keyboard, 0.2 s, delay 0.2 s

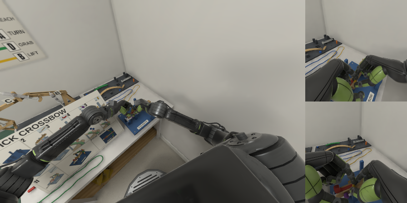R -109 519 375, -61 79 -3, -8 -3 100, 0, tips 16 38 125, 16 57 125, 6 45 65, -10 42 58, -22 41 52. L -117 495 352, 67 74 5, 7 -1 -100, 19, tips 15 -23 124, 15 -70 126, 6 -44 75, -10 -40 66, -21 -39 60. Base. Head -24 49. Camera 625, 0 75 66, 100 0 0

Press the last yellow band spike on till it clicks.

-
